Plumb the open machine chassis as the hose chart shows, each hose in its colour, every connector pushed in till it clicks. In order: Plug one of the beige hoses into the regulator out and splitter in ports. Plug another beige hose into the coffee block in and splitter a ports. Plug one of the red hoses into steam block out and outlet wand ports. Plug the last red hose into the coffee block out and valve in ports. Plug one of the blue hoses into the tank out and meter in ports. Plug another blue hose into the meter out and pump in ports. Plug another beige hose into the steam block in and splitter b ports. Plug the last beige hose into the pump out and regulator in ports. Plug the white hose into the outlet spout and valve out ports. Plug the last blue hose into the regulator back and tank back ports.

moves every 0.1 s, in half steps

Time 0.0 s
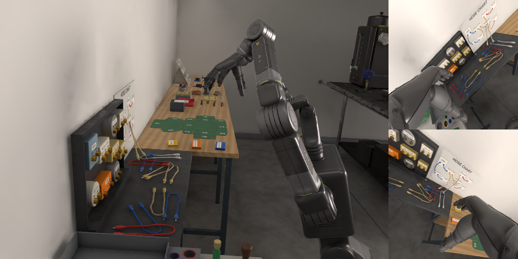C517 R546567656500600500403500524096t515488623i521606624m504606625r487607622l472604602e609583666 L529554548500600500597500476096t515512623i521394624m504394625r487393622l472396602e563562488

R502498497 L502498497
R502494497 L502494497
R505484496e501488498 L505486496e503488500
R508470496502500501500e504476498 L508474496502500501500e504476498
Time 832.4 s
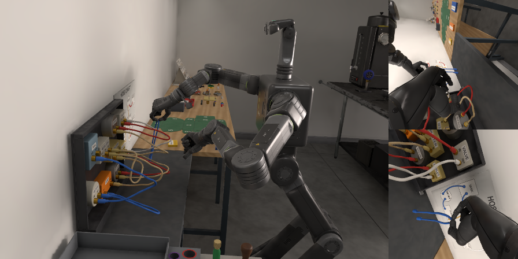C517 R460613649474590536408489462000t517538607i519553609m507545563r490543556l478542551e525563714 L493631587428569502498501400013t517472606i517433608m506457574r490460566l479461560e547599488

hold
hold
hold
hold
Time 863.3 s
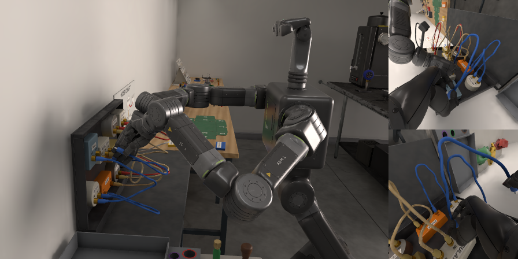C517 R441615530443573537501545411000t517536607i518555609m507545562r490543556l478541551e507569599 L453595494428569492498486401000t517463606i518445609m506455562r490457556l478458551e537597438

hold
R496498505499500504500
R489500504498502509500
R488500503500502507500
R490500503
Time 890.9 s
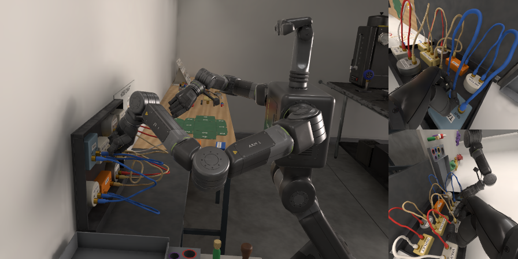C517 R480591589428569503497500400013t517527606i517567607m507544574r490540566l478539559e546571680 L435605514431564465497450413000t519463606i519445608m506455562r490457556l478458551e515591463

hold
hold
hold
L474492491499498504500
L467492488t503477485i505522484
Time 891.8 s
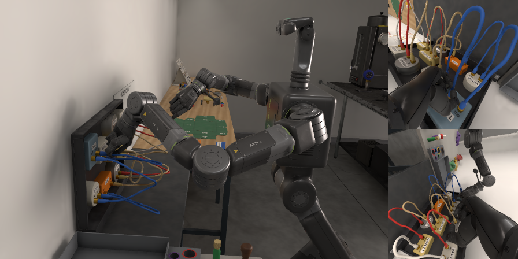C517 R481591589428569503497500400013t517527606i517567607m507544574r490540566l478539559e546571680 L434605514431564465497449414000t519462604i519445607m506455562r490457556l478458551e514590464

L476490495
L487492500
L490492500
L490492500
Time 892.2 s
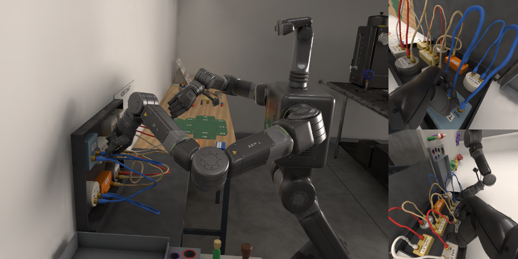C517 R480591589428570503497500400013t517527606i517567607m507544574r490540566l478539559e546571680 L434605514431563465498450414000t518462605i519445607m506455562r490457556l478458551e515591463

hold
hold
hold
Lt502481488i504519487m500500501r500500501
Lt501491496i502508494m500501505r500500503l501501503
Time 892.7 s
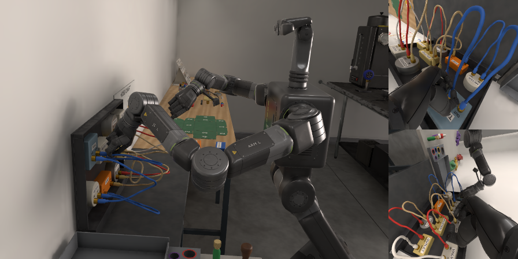C517 R480591589428569503497500400013t517527606i517567607m507544574r490540566l478539559e546571680 L434605514431563465498450414000t518462605i519445608m506455563r490457556l478458551e515591463

Lt499504500i499495499m500501506r500502507l501502507
Lt499510503i498489500m500502508r500502508l500502505
Lt498511504i497489501m500501507
Lt499508501i498493501m500500505r500501503l500500502
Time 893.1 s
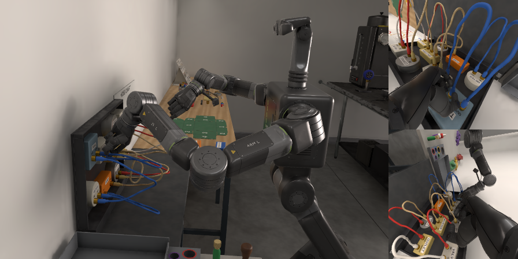C517 R479592589428570503496500400013t517527606i517567607m507544574r490540566l478539559e546571680 L432605514430562465499450414009t518471607i518435607m506457572r490459564l478461557e514591464

Lt500502499i499499500
Lt500499499r500500501
L510492500r500500501l501500501
L515488506i500501500
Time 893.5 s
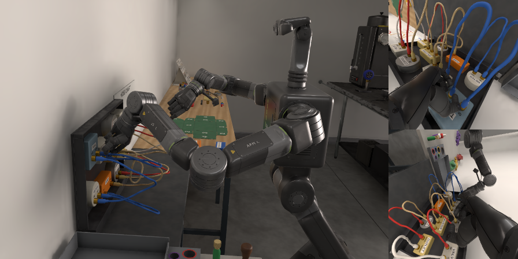C517 R479591589428570503497500400013t517527606i517567607m507544574r490540566l478539559e546571680 L433604514430562465499450414012t517472607i517434608m506457574r490460566l478461559e515590463

L522478511503500500500
L526464515507500500500
L537450510514500501500
L553440502523502502500
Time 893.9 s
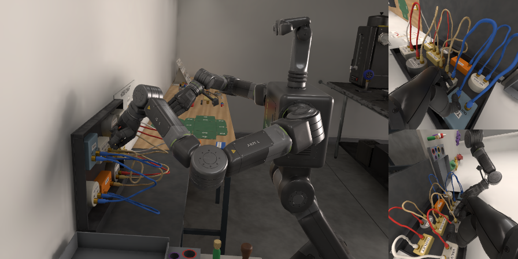C517 R479592589428570503497500400013t517527606i517567607m507544574r490540566l478539559e546571680 L438598517430564468499454411011t518472607i517434608m506457574r490460566l479461559e515589462

L570440490532502504500
L587448477535502503500
L595464469533502502500
L599476467532500501500
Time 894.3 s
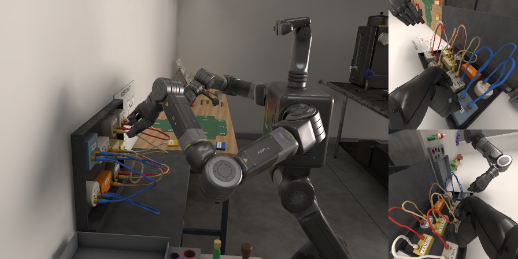C517 R479591589428570503497500400013t517527606i517567607m507544574r490540566l478539559e546571680 L454588514428567484498476403011t518472607i517434608m506457574r490460566l479461559e523593450

L602486466530500500500
L602494466527500500500
L590500469523500499500
L573502475518500499500
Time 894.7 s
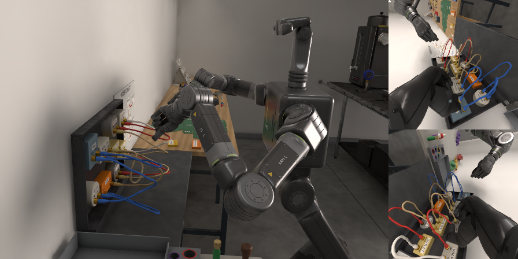C517 R479591589428570503497500400013t517527606i517567607m507544574r490540566l478539559e546571680 L474586508427568497499494400011t518472607i517434608m506457574r490460566l479461559e540597436

L547502483514500498500
L523502492
hold
L499498502
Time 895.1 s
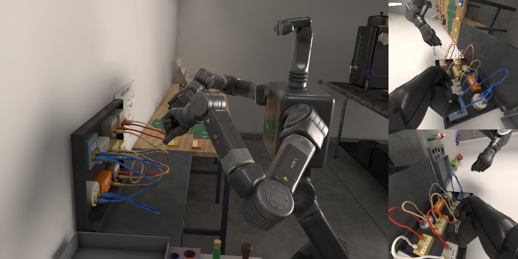C517 R480591589428570503497500400013t517527606i517567607m507544574r490540566l478539559e546571680 L480587506428569502499501400011t518472607i517434608m506457574r490460566l479461559e548598431

hold
L500498500
hold
hold
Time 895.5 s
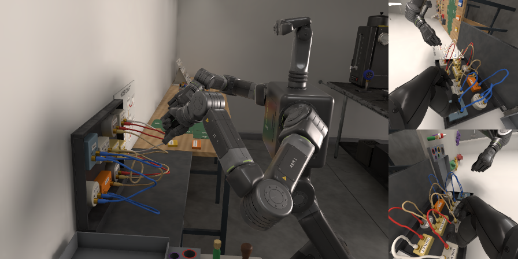C517 R479591589428570503497500400013t517527606i517567607m507544574r490540566l478539559e546571680 L480587506428569501499501400011t518472607i517434608m506457574r490460566l479461559e547598432

hold
hold
hold
hold
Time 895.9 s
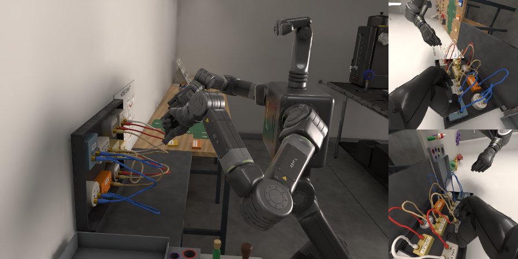C517 R479591589428570503497500400013t517527606i517567607m507544574r490540566l478539559e546571680 L480587506428569501499501400011t518472607i517434608m506457574r490460566l479461559e547598432

hold
hold
hold
hold
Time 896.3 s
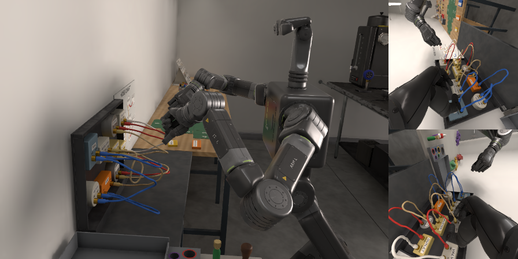C517 R479591589428570503497500400013t517527606i517567607m507544574r490540566l478539559e546571680 L480587506428569501499501400011t518472607i517434608m506457574r490460566l479461559e547598432

done
